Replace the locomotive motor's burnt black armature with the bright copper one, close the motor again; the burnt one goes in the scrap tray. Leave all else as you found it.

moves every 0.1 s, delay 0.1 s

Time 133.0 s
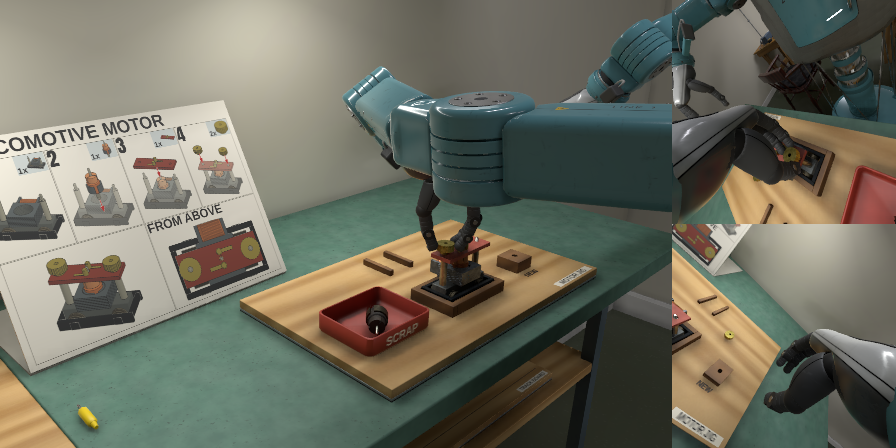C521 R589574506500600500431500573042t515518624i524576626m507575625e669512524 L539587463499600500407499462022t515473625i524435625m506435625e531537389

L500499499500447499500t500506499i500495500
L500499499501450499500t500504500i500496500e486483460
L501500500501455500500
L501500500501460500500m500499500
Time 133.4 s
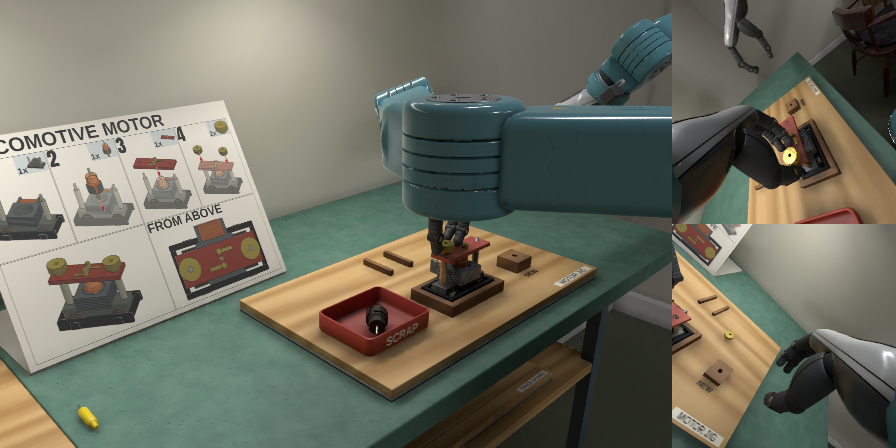C521 R589574506500600500431500573042t515518624i524576626m507575625e669512524 L539587463499600500450499413032t515478624i524430625m506430625e525533374

L500500500500463499500
L500500499500463499500e499491495
L500500500500461500500
L500500501500459500500
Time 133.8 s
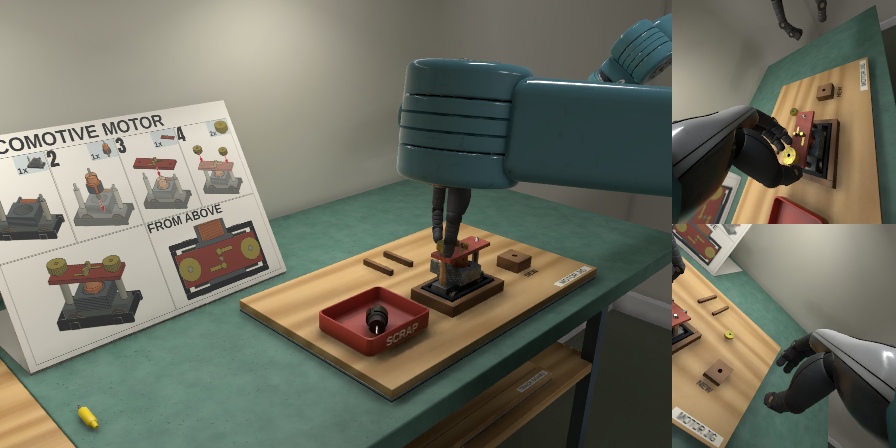C521 R589574506500600500431500573042t515518624i524576626m507575625e669512524 L540587462500600499512499401033t515478624i524429625m506429625e524525369

L500499501501454500500
L500500501501448500500
L499500501500443500500
L499500501499442501500e518504546
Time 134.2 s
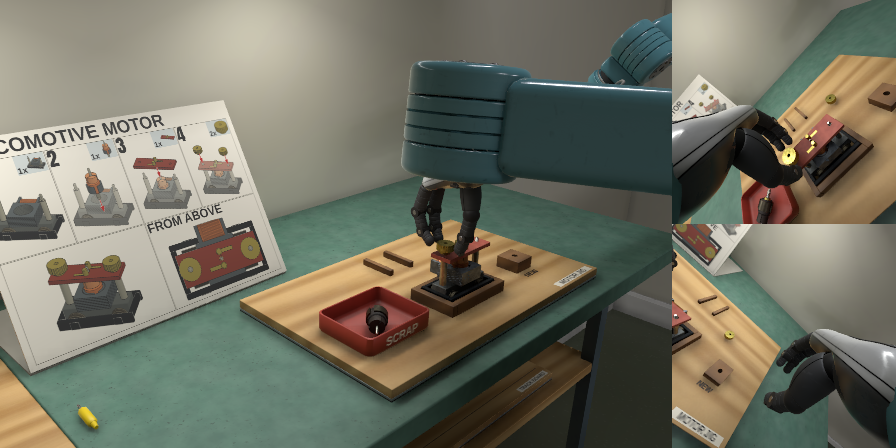C521 R589574506500600500431500573042t515518624i524576626m507575625e669512524 L540587463501600500576499435033t515478624i524429625m506429625e527527381

L500500500499442501500
L501500500499442501500e526506546
L501501499499442500500e530493546
L501501499499442500500e533483543
